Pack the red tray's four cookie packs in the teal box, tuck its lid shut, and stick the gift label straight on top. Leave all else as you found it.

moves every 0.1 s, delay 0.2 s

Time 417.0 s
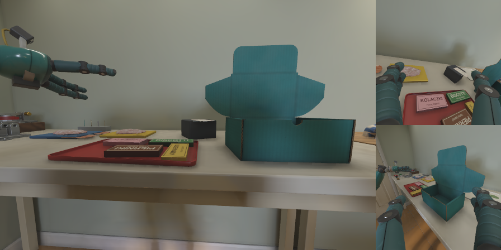C505 R591482290428507569570501572126t500425646i512574647m488574647e608539215 L432481335547506588586472457126t500575645i512426647m488426647e376531240

hold
Lt500502499i500498499m500498499
Lt500510494i500490495m500490495
Lt500519488i500480489m500480489
Lt500522483i500476484m500476484
Lt500517485i500481486m500481486
Lt500510491
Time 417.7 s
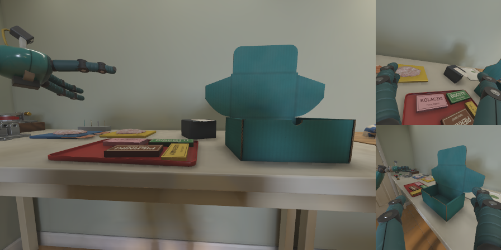C505 R591482290428507569570501572126t500425646i512574647m488574647e608539215 L432481335547506588586472457126t500589637i512412640m488412640e376531240

hold
Li500498499m500498499
hold
R500497500 L500497500
R500491499e502490496 L500490499e503494501
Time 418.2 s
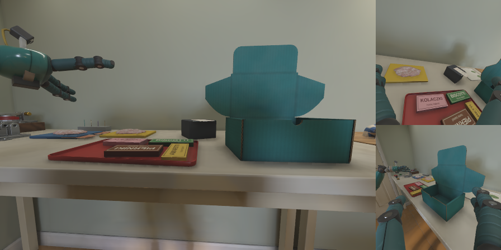C505 R591482290428507569570501572126t500425646i512574647m488574647e608539215 L432481335547506588586472457126t500602626i512397628m488397628e376531240

R500483499501500500500e501481494 L500482499501500500500e506488501
R500476499e502476495 L500475499e505482501
R500472499501500500500e504473497 L500472499501500500500e503478504
R500474500e502475497 L500474499e504479502
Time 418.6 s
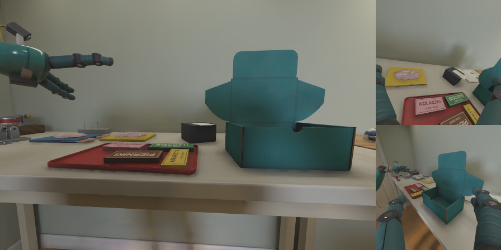C505 R590481289428506569570500572126t500425646i512574647m488574647e609540213 L432480334547505588586473456126t500602626i512397629m488397629e377533240

R500476499e500475496 L499476499e505479500
R500479499e498477495 L499479500e505480497
R500479499501500500500e498477495 L500479500500500500500e506480497
R500478500e498476495 L500478499e506480497
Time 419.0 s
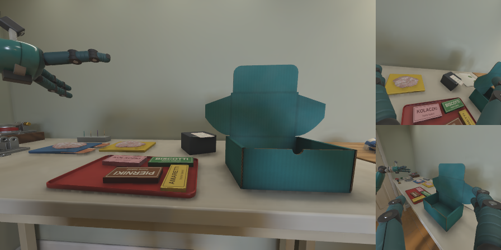C505 R590481287428505569570500572126t500425646i512574647m488574647e610540211 L431479332547504588586473456126t500602626i512397629m488397629e378535240

R501480500e498476494 L500480499e507480495
R500481500e498476493 L500482500e508481494
R500485501499500500500e498477491 L500486501e509483493
R501492502498501500500e497480489 L500495502498500500500e510486491
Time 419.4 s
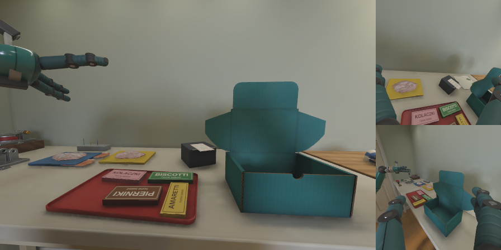C505 R590484285428505569569499572126t500425646i512574647m488574647e609542207 L431482330547504588586473456126t500602626i512397629m488397629e381538237

R501501503497501500500e500487489 L500504503497500500500e508494494
R500505502e502495493 L500507503
hold
hold
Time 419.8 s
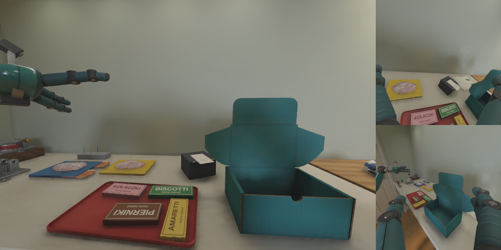C505 R590492286428507570570501572126t500425646i512574647m488574647e608543203 L431490331547506588585472456126t500602626i512397629m488397629e385542234

hold
hold
B499498500
B498493501
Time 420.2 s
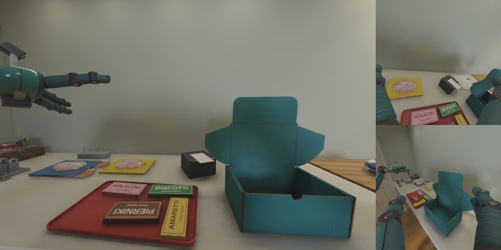C505 R590491286429507570570501572126t500425646i512574647m488574647e609543202 L431490331547506588586472456126t500602626i512397629m488397629e385542234

B496486502
B493480503
B491475503
B490471504
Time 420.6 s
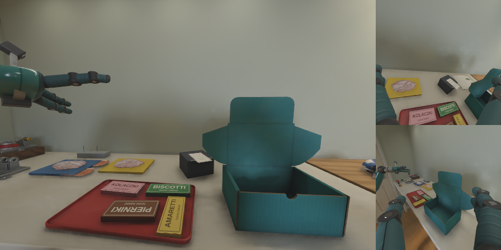C505 R590491286429507570570501571126t500425646i512574647m488574647e608543202 L431490331547506588585472456126t500602626i512397629m488397629e384542234

B490468504
B489466504
B489466504
B489467505
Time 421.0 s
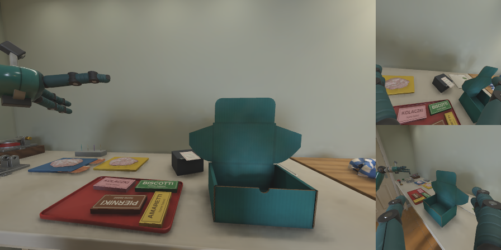C505 R590491286429507570570501571126t500425646i512574647m488574647e607543203 L431490331547506588586472456126t500602626i512397629m488397629e383542235

B490470504
B491473504
B493477503
B495483502
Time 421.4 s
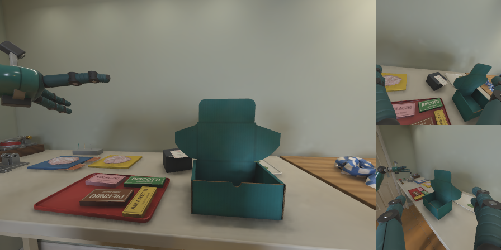C505 R590491286429507570570501572126t500425646i512574647m488574647e607543203 L431490331547506588586472456126t500602626i512397629m488397629e383542235

B496490501
B498496501
hold
hold
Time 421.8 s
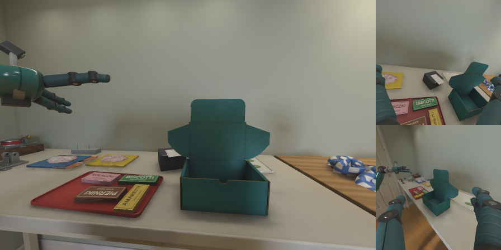C505 R590491286429507570570501572126t500425646i512574647m488574647e608543202 L431489331547506588586472456126t500602626i512397629m488397629e385542234

hold
hold
hold
hold
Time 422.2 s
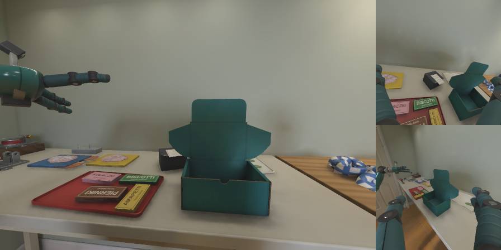C505 R590491286429507570570501572126t500425646i512574647m488574647e609542202 L431490331547506588586472456126t500602626i512397629m488397629e385542234

hold
R499486500501499509500t500507500i500493500m500493500 L499503502499499501500t500492506i500509505m500509505
R498470500501498520500t500512500i500488500m500488500 L497505505t500488510i500514508m500514508
R500456499501496530500t500511500i500489500m500489500 L497506506498499502500t500488510
R504445498500493539500t500509499i500490499m500490499 L497506505498498502500t500489509i500511507m500511507
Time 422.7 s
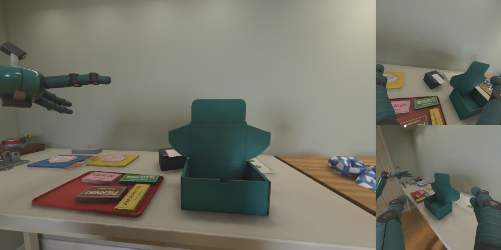C505 R590486286428499569569507572123t500429646i512569647m488569647e608543203 L431490332546507588586472457126t500598629i512403632m488403632e385542234

R510443496499491542500t500507500i500489500m500489500 L497506505498498502500t500489508i500512508m500512508
R516446493499489542500t500506500i500489500m500489500 L497506506498499502500t500488508i500511508m500511508
R522451492498486542500t500506500i500488500m500488500 L496505506498499502500t500492505i500510507m500510507
R527456493497484541500t500507500i500489500m500489500 L496507505498498502500t500492503i500505502m500505502
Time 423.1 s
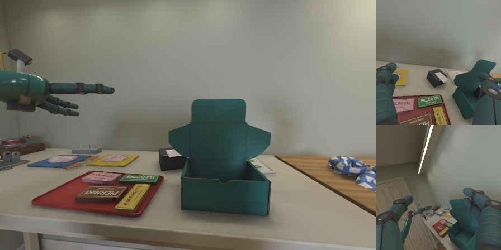C505 R593462284433459562546542578096t500442646i512555647m488555647e604544212 L430493334544511589588474460126t500584640i512417641m488417641e385541234

R531462494497483540500t500507500i500489500m500489500 L496510507497498502500t500499501i500504502m500504502
R534468495496482539500t500508500i500488500m500488500 L495512508496498503500t500499501i500502501m500502501
R537474498496481538500t500509500i500488500m500488500 L494512509495497504500i500499500m500499500
R539478500497479539500t500509500i500488500m500488500 L494513509495497504500t500486504i500512504m500512504
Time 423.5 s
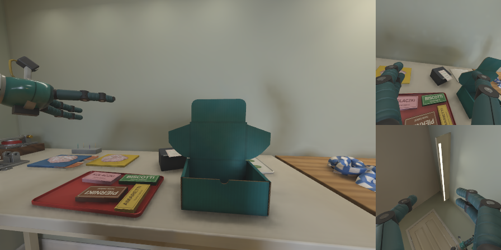C505 R606443281456426551493559580075t500449646i512541647m488541647e601545219 L428497337541516590590475463126t500577645i512424646m488424646e384541235

R540486504497478538500t500509500i500488500m500488500 L495513510495498504500t500499500i500501500m500501500
R540492506496478537500t500511500i500494500m500494500 L495513510495498504500
R539497509496477536500t500512500i500494500m500494500 L494513509495497504500
R538501512497476536500t500512500i500497500m500497500 L494513508496497504500
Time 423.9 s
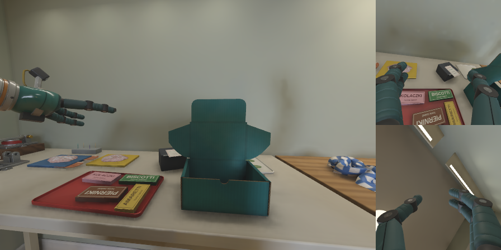C505 R624434282488412546438543566049t500460646i512527647m488527647e601544221 L425503342537525590592478468125t500571647i512429647m488429647e384539237

R536507516497476537500t500504499i500495499m500495499 L495514508495498504500i500499500m500499500
R533512519497476536500t500513496i500489497m500489497 L496515507494498504500
R530517522497476536500t500504499i500498499m500498499 L495515507494498505500
R526521525497476536500t500512497i500493498m500493498 L495516507494498505500
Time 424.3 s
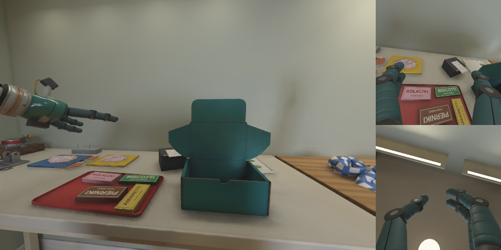C505 R641436288519417552406501535033t500472645i512522646m488522646e606542217 L423509345532534589595481473126t500575645i512425646m488425646e383537239

R520525527497476537500t500498502i500506502m500506502 L495515507494498504500
R515528528496476536500 L496515507494498504500
R509530528496477536500 L496515507494498505500
R503533530495477537500 L496515506493498505500
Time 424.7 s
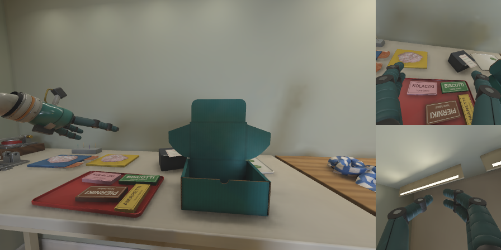C505 R652447300539436566414449502023t500479644i512519646m488519646e611538213 L421516348526544586596486478126t500576645i512425646m488425646e383535242

R496535530495477536500i500501500m500501500 L496516505493499504500
R490536529494477537500 L497517503492499505500
R482536528492478537500 L497516503492499505500
R476536526491478537500 L497516503492499505500
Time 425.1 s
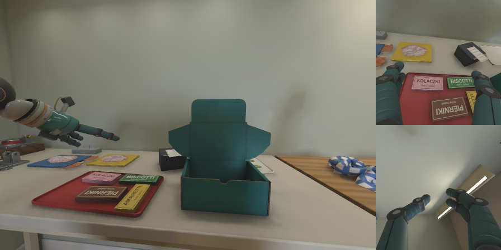C505 R652465315540469586464408483030t500476646i512523647m488523647e616533211 L419525351520556580598491481126t500576645i512425646m488425646e383533246

R470537522490479536500 L498517502492499505500
R465536518488479536500 L498516503492499505500
R459535514486479535500 L497516503492499505500
R454534509484480534500 L497516502492499505500
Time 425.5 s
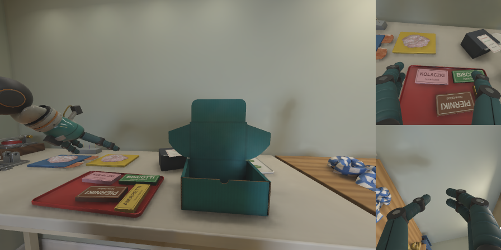C505 R638482325519501598523403496030t500476646i512523647m488523647e617531212 L418532352515567573599497484126t500576645i512425646m488425646e384530249

R450531501482480533500 L498513501493499504500
R446529495479480533500 L499509500495500503500
R445526487476480531500 L500507499496500502500
R444524479474479529500 L500507499495500502500
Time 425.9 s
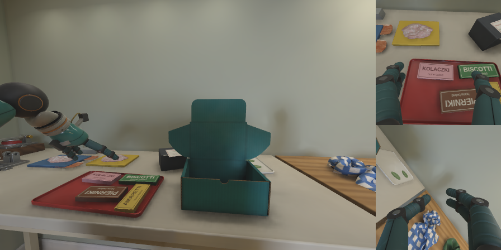C505 R618495326487525596560425528030t500476646i512523647m488523647e618530214 L417538353510574567599501485126t500576645i512425646m488425646e385529252

R446521470471479525500 L500507500495500502500e500494505
R451518465470480521500e502494508 L500507500495500502500
R462512466475483516500 L500507499496500503500
R474509473481487510500 L500508499496500503500
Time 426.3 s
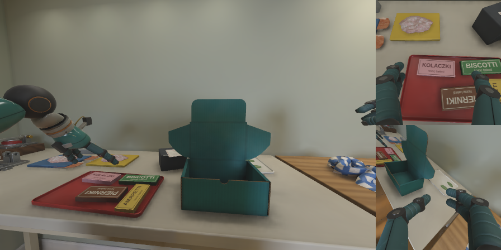C505 R591507312442549566566480572030t500476646i512523647m488523647e619527218 L417541352507579561599503484126t500576645i512425646m488425646e385527255

R488503485490493505500 L500503500
R497501496 L500501500499500500500
R500501500499499500500
R500500500
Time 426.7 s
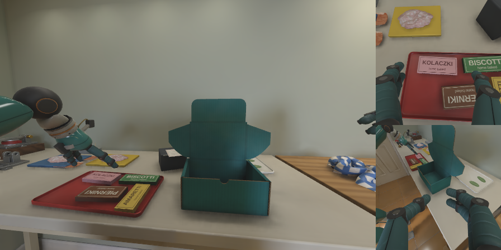C505 R583509304431553549558500581030t500476646i512523647m488523647e619525218 L417543352505582558599505484126t500576645i512425646m488425646e386526256

hold
L500502502
L498512510
L497522519500501500500
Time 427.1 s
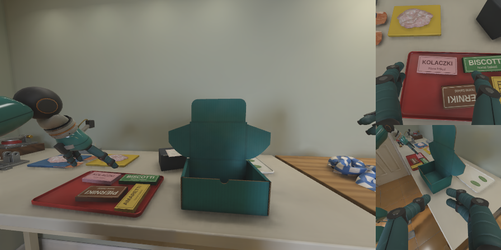C505 R583509304431553548557500582030t500476646i512523647m488523647e619525219 L417543352505582557599505484126t500576645i512425646m488425646e386526256

L498527521
L499524517
R500500500 L497519511
L496514506
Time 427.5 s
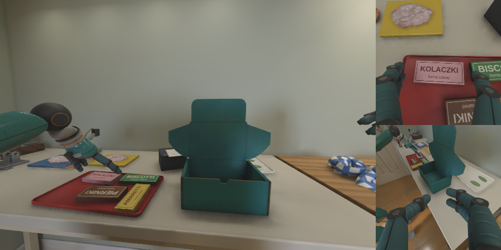C505 R583509304431553549557500582030t500476646i512523647m488523647e619525219 L416553360506582557598505483126t500576645i512425646m488425646e389527258

L497511503
L499509500
L500505500
hold
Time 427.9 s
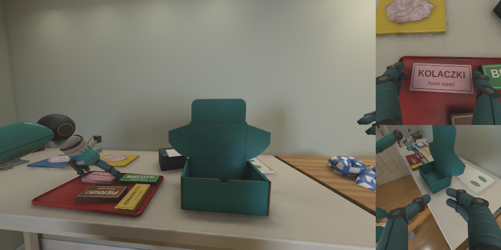C505 R583509304431553549557500582030t500476646i512523647m488523647e619525219 L415559362506582557598505483126t500576645i512425646m488425646e391529259

hold
L500500500t500494500i500504500m500504500
L500499500t500487500i500512500m500512500
Lt500490502i500505501m500505501
Li500503501m500503501
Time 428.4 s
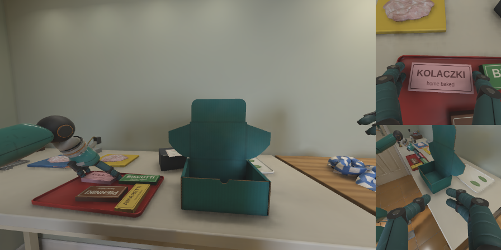C505 R583509304431553549557500582030t500476646i512523647m488523647e619525219 L415559362506582557598504483126t500574645i512428647m488428647e391529258

Lt500493503i500504502m500505502
L500498500t500491503i500506502m500507502
L500484500503500500500t500492502i500505501
L502467500506500500500t500493501m500507501
